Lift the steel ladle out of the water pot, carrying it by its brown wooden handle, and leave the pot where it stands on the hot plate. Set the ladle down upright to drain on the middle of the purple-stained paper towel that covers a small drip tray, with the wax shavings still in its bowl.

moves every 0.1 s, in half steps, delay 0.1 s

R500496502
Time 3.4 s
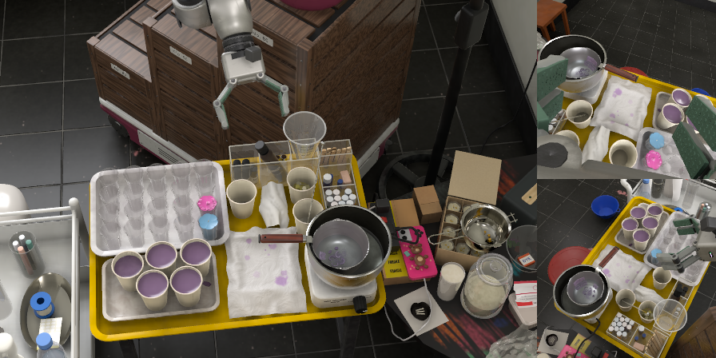C554 R491847541521555419402508480112

hold
hold
R500498502
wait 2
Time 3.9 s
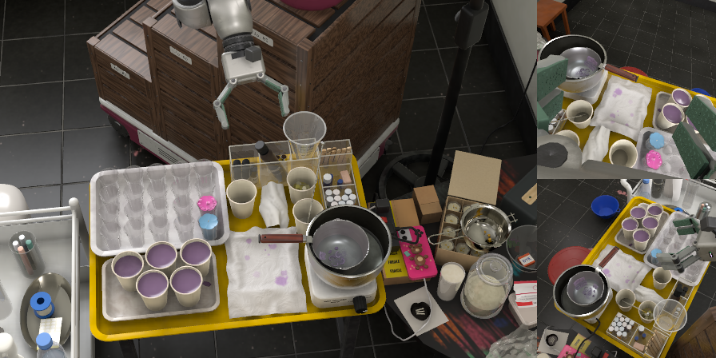C554 R491847541521555419402508480112

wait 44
R502498498498494500500
R505498493498488498500
R510498483498478496500
R515498476498468496500
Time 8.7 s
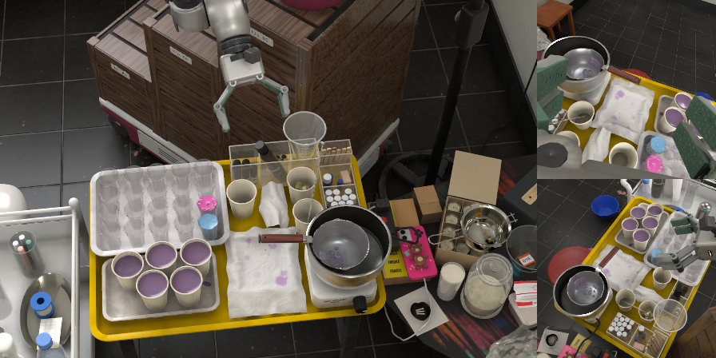C554 R492847539528554421404509472112

R515500472500462498500
R515502472502460498500
R515502472504460500500
R515502474504458500500
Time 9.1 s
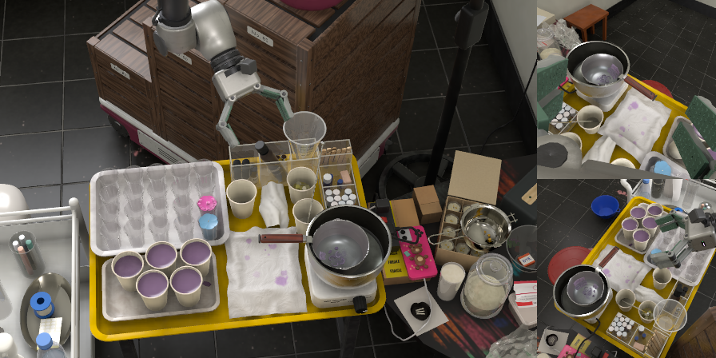C554 R495848533550554432416511447112

R513502473506460503500
R509504473505460507500
R507506471507460509500
R507508471507460511500
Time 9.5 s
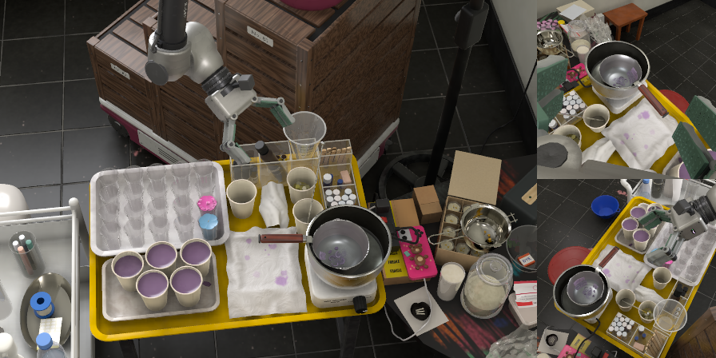C554 R497849527565558451434511426112

R506510468507462513500
R504510468506464515500
R502512468508464519500
R500514466506466521500
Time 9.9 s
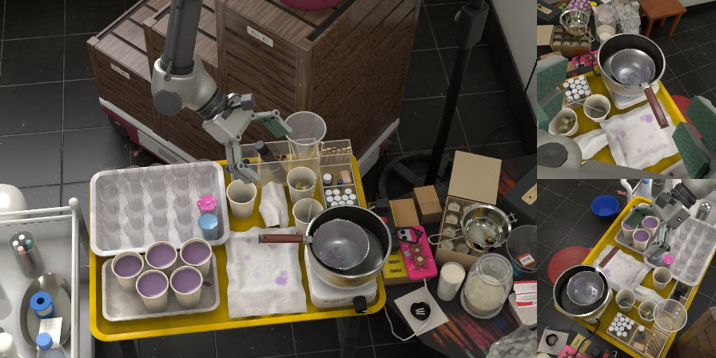C554 R498852520569567472455510411112

R500516464505466523500
R498516462503468525500
R499518458501468526500
R497518455501470528500
